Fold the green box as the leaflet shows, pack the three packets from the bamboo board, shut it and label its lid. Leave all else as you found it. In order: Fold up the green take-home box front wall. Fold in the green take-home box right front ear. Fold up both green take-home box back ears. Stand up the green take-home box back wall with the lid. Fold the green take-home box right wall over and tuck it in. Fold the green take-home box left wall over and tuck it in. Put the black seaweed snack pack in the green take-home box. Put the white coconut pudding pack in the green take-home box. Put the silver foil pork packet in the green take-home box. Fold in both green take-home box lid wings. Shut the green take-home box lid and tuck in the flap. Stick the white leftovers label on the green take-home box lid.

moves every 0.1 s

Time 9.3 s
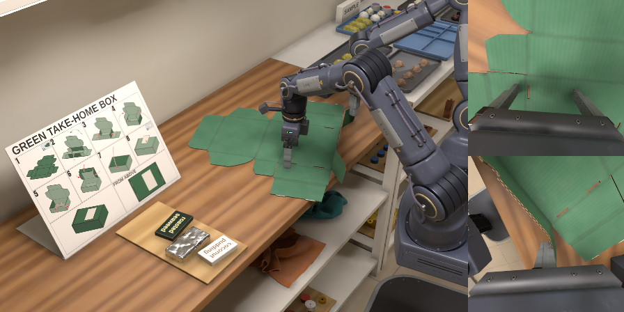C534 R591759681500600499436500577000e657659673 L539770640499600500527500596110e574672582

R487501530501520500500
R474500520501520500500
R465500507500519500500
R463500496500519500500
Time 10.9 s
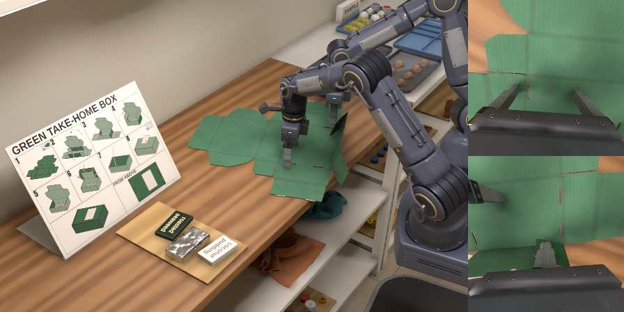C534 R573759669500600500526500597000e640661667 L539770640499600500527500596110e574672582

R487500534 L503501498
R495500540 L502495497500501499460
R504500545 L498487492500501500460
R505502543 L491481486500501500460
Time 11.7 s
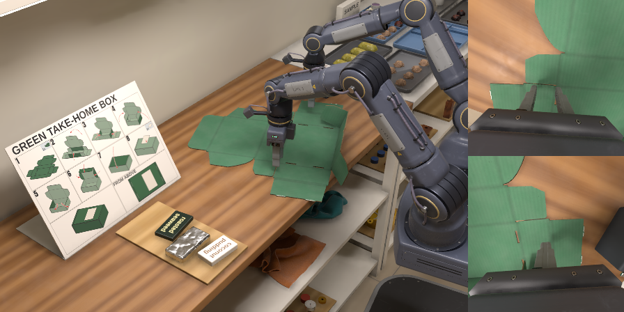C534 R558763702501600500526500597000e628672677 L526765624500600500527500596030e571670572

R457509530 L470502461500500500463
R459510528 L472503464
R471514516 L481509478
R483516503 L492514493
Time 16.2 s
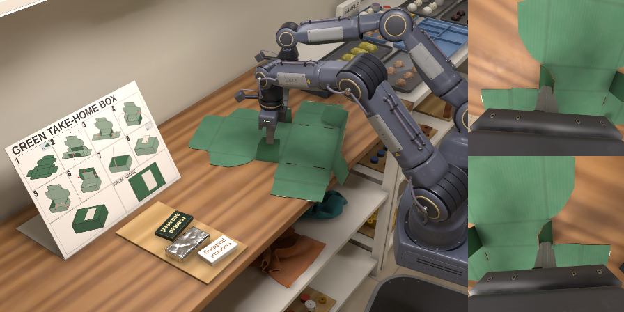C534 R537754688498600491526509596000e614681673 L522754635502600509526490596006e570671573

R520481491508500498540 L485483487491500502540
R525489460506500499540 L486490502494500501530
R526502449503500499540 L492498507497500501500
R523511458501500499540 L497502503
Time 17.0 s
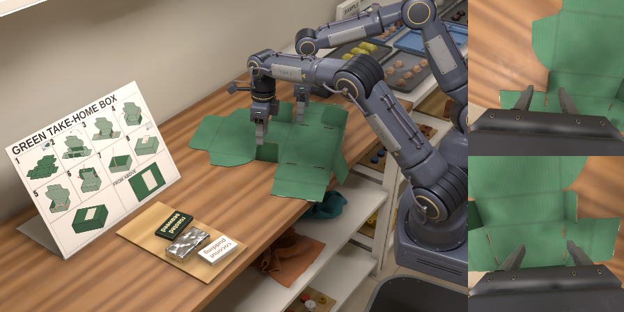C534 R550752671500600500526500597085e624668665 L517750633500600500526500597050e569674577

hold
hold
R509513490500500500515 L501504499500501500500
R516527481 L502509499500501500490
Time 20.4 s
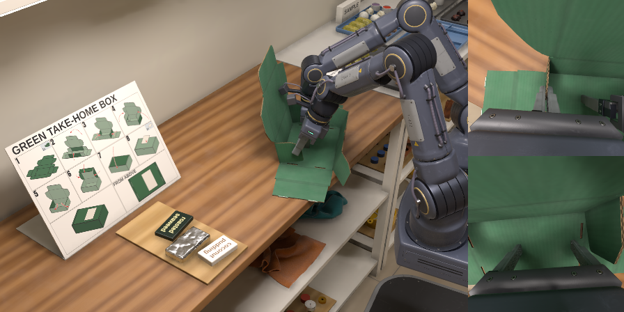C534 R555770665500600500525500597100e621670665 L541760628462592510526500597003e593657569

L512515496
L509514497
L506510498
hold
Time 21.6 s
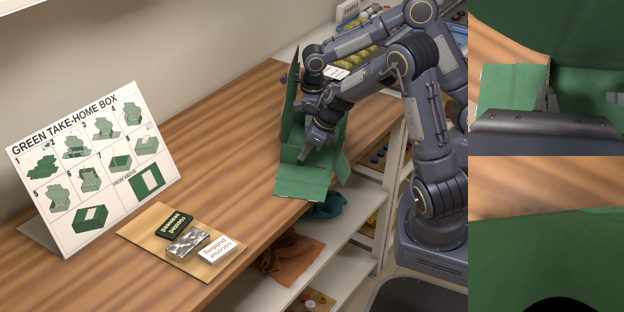C534 R556760666500600500526500596053e625667664 L545764628462592510526500596002e595657570

R509452517500502500460 L495495500499502493500
R515466531501505500500 L489495500498505491500
R521485543501507500476 L485495500498507492500
R526497549500509500500 L483497499498509495500
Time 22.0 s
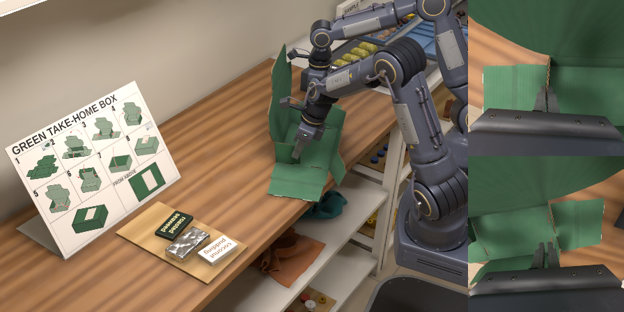C534 R561748677500600500532500595006e634663667 L541762628473596509532500595002e588659567

R529501548500510500494 L482498499500510499500
R532507544500511500500 L483500500500510501500
R533513541500510500500 L484500500500509501500
R534519541500508500500 L486500500500508500500
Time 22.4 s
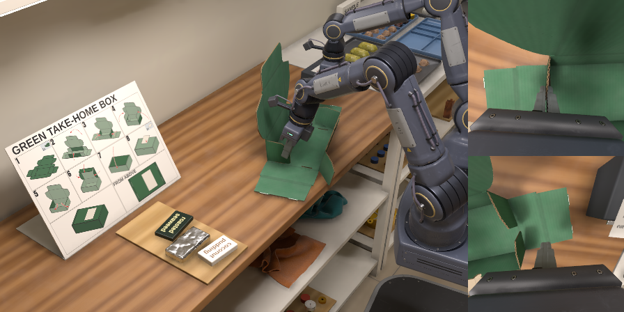C534 R574751697500600500546500589000e642662672 L533761628476596512545500589002e582661565

R533522540500506500500 L489500499500507500500
R527525536 L494500499
R521527531
R512526518 L500500500
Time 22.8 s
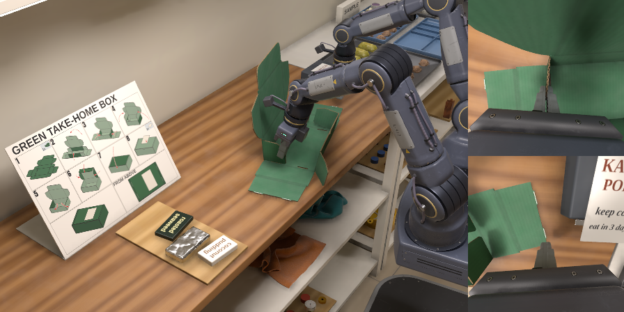C534 R586763713500600500550501586000e645664678 L530761628477596514551500586002e580662564

R505522507
R501513499 L500500499500500501500
hold
hold
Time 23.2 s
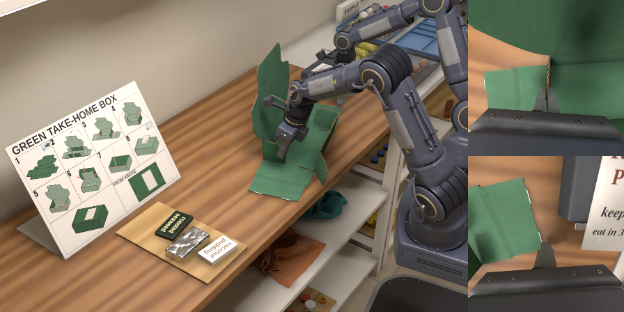C534 R586767713500600500550500586000e643666680 L530761628477596514551500586002e580662565

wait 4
R500499499
hold
hold
R498499502500498500500 L501500500500498501500
R495499505500496500500 L502500502500495501500
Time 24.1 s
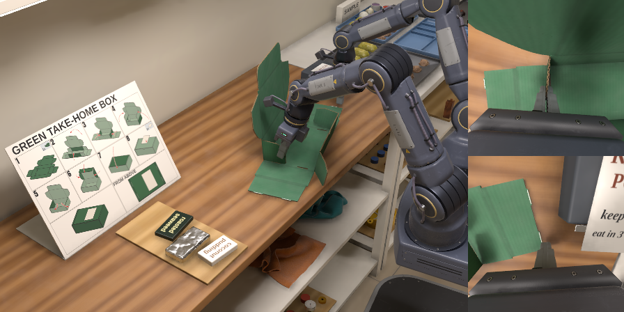C534 R586767714500600500549500587000e643666680 L530761628476596514549500587002e580662565

R493500508500493500500 L502500503500492501500
R493500508500492500500 L502499504500492501500
R494499508501492500500 L502499503500493501500
R496499506501494500500 L502499502500494500500
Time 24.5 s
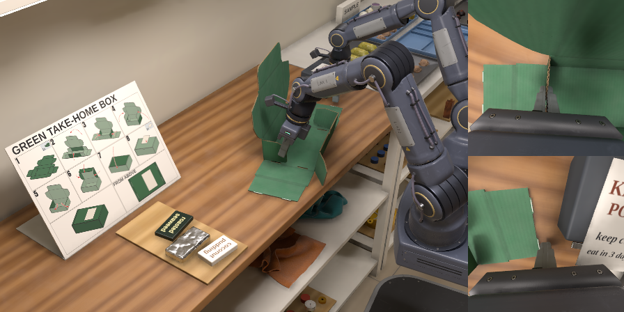C534 R583767717500600500540500591000e640668682 L531761630475596511540500592002e582662568

R498499502500497500500
R499499500
hold
hold
R500501499500499500500 L500500499504500500500
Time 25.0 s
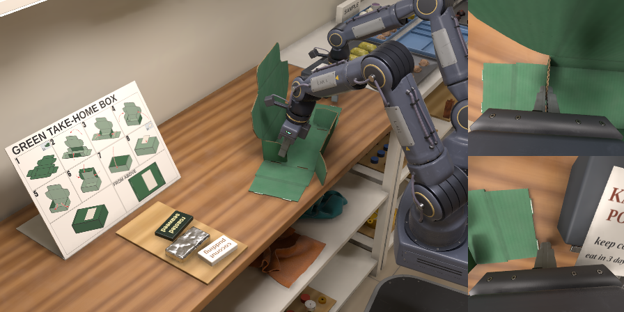C534 R582767718500600500538500593000e640669682 L531761630475596510538500593002e582662569

R499502499500498500500 L500499498507500499500
R498501498 L499499497507500498500
R498500496500499500514
R496498493499500501500
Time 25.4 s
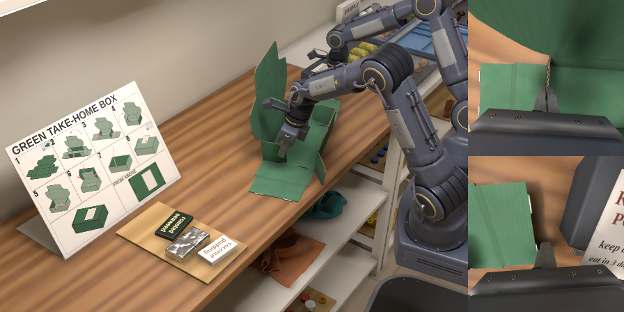C534 R581768717500600500536500593000e639669682 L531761629477596516538493592002e581662565

R495496490496500502528
R492488488492500503500
R487481485488500505524 L504499504501501500500
R484475484485500506500 L505499505500502500500
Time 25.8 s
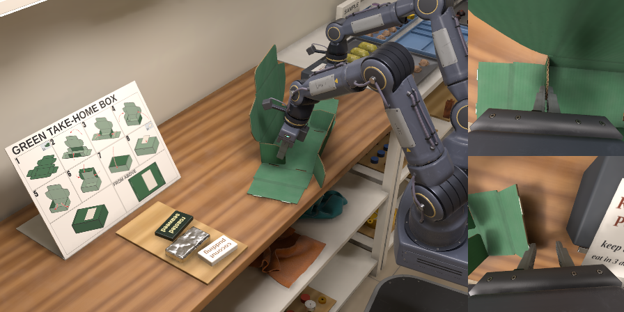C534 R578762714495599488536513592040e641669683 L530762628476596513535497594003e581662566

R480472481484500506516 L505499507500503501500
R478471478484500506500 L504498506499503501500
R478471474485500506515 L502498503499502501500
R478476470486500506500 L502499502499501501500
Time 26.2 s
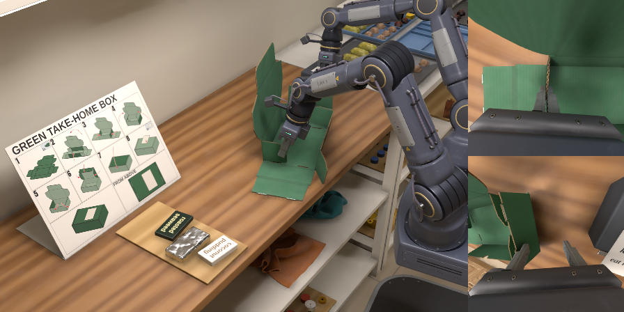C534 R569751705487593467533535587069e641671686 L531762630475596511537499593002e582662568

R479483467486501505500 L501499501
R482494466486501505500 L501500500500501502500
R485503466486500505500 L502501499501501504500
R487509468488500505500 L503502499502501506500
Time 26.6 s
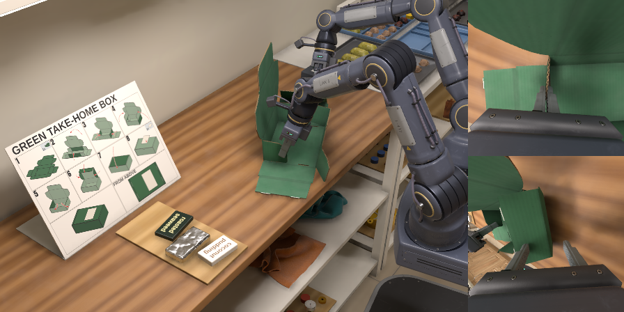C534 R562749692481584449530554578070e639673687 L532762630472595512537500593002e583662569

R489511471491501504490 L502502499502500506500
R490509473497501502500 L502502499502500506500
R491507475502500499500 L502501499502500505500
R492505477508500497500
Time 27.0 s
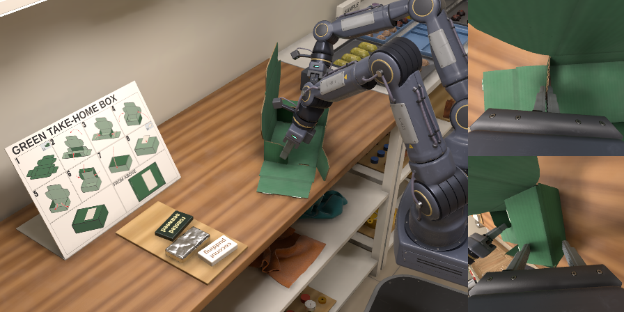C534 R558753681480582446530557576060e637673687 L532763630465593514537500593002e586660569

R493505481513500497500
R494505486517501501500
R494505489519501505495
R494507493519501508500 L503499503
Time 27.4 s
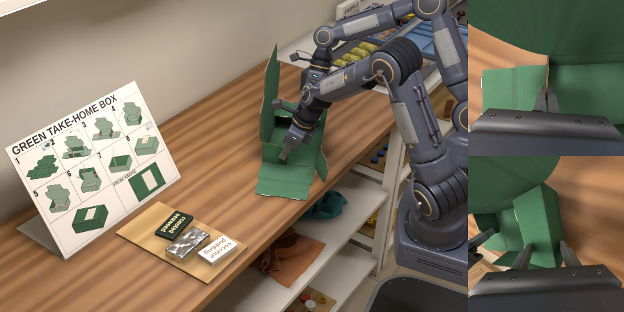C534 R556755677478592468530537588056e637668679 L531763628465593513535501594002e587660570

R492508496517501510490
R492511498517502510500
R491513498517503511490
R492516500516504511490
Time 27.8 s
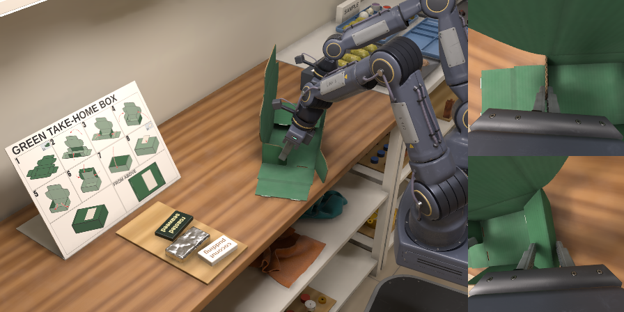C534 R553759679465594494530517594040e639663672 L531763628464593512534501594003e587660570

R492517500516504511485
R494517502515505510500
R494519502514505509490
R497521506509504505490
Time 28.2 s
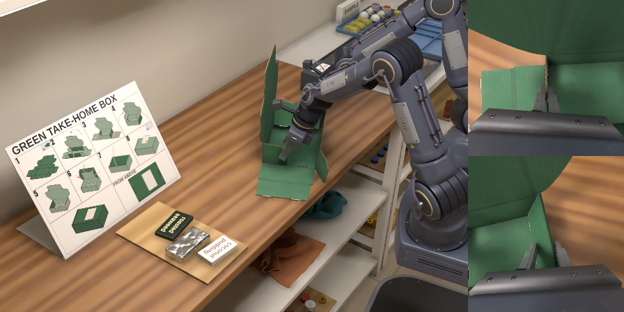C534 R552760680453587515534502594035e638660662 L532763628464593512535501594003e586660571

R499522508504503501490
R501521509502503499500
R501520510503503499490
R502518509504503498490
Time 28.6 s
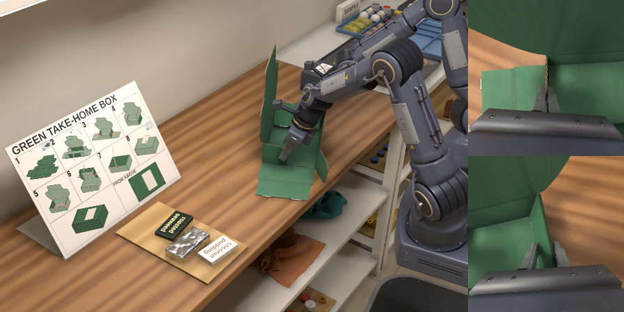C534 R551762681451586514533504594031e638660663 L531763628464592513535501594003e587660570

R502517508504503497490
hold
R501516506503503498500
hold
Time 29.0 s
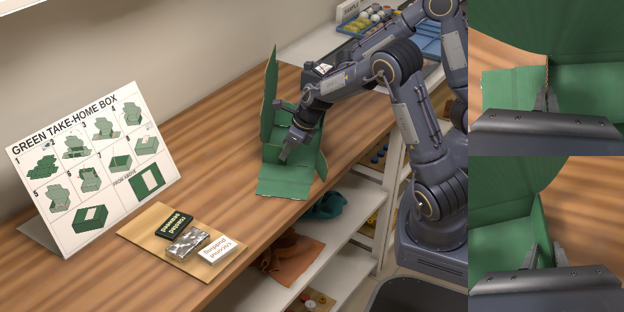C534 R552762682452586516534502594029e637660661 L531763628464592513535501594003e586660570

hold
R501514505502502498490
R501513505503502498490
R501513504503503498490
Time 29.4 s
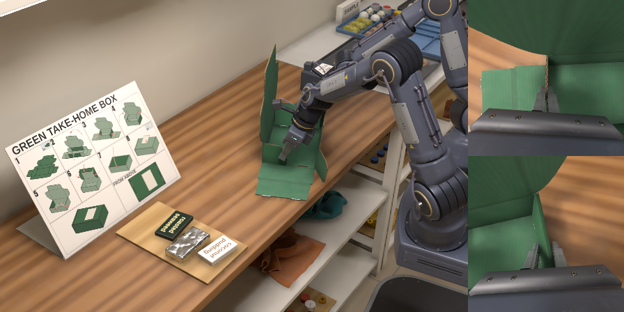C534 R552763682451586515534503594025e638660663 L531763628464592513535501594003e587660570

R502512504503503498490
R501512503503503498490
R501512503503503498490
R501511502503503498490
